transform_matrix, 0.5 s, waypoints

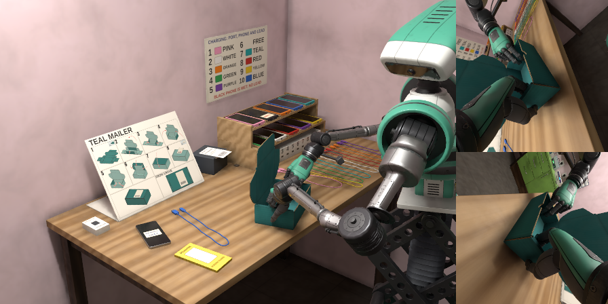R 458 -69 30, 43 4 -90, -3 100 3, 14, tips 14 33 122, 23 62 123, 6 63 123, -10 43 55, -22 42 51. L 450 142 32, 44 0 -90, -7 100 -4, 5, tips 15 -40 122, 23 -59 124, 6 -60 124, -10 -44 54, -22 -42 51. Base. Camera -96 1638 921, 40 -84 -38, -91 -42 -2
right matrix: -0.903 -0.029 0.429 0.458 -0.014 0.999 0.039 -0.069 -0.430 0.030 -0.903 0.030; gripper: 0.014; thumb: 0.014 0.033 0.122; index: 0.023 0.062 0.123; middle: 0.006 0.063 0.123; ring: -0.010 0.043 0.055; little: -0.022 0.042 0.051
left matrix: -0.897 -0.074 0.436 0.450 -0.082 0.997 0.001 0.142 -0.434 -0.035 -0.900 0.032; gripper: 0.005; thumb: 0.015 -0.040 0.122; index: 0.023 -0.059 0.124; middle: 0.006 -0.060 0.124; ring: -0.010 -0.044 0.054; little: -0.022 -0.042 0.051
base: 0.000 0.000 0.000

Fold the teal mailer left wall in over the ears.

right matrix: -0.909 -0.029 0.415 0.458 -0.015 0.999 0.037 -0.072 -0.416 0.028 -0.909 0.020; index: 0.023 0.061 0.123; middle: 0.006 0.062 0.123; ring: -0.010 0.043 0.056; little: -0.022 0.041 0.051
left matrix: -0.907 -0.076 0.414 0.450 -0.079 0.997 0.009 0.144 -0.413 -0.025 -0.910 0.017; gripper: 0.012; thumb: 0.014 -0.036 0.122; index: 0.023 -0.063 0.124; middle: 0.006 -0.064 0.124; ring: -0.010 -0.043 0.056
